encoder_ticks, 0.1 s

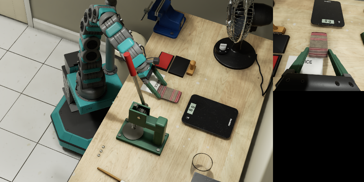R joints 6 -3 -7 20 -135 -26 -47, 494 192 906, 47 47 -75, 71 -71 0, 68. Torso joints 194. Camera 1593 -474 2512, -55 27 -79, 38 92 5
2118,2017,1973,2277,506,1749,1512,68,194

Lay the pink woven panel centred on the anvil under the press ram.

2135,2018,1976,2266,505,1736,1527,58,194
